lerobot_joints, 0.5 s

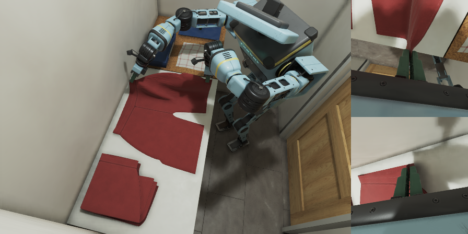R joints 123 24 -96 59 -107 61 -100, 772 -214 105, 54 -1 -84, -54 -77 -34, 4. L joints 136 14 -91 108 106 -88 58, 400 -4 163, 0 0 -100, -58 -81 0, 4. Torso joints 356. Base. Camera 876 654 1059, -21 -48 -85, -92 39 0
{"right_j1.pos": 123.1, "right_j2.pos": 24.0, "right_j3.pos": -96.5, "right_j4.pos": 58.6, "right_j5.pos": -106.6, "right_j6.pos": 60.6, "right_j7.pos": -99.6, "right_grip.pos": 4, "left_j1.pos": 136.4, "left_j2.pos": 14.2, "left_j3.pos": -91.2, "left_j4.pos": 108.1, "left_j5.pos": 105.5, "left_j6.pos": -87.9, "left_j7.pos": 57.8, "left_grip.pos": 4, "t1.pos": 355.6, "forward.pos": 0.0, "left.pos": 0.0, "turn_left.pos": 0.0}

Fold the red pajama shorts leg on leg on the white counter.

{"right_j1.pos": 123.4, "right_j2.pos": 21.8, "right_j3.pos": -94.9, "right_j4.pos": 56.1, "right_j5.pos": -106.7, "right_j6.pos": 58.3, "right_j7.pos": -98.4, "right_grip.pos": 0, "left_j1.pos": 135.5, "left_j2.pos": 24.0, "left_j3.pos": -87.2, "left_j4.pos": 105.3, "left_j5.pos": 109.5, "left_j6.pos": -90.4, "left_j7.pos": 46.9, "left_grip.pos": 0, "t1.pos": 355.9, "forward.pos": 0.1, "left.pos": 0.1, "turn_left.pos": 0.0}
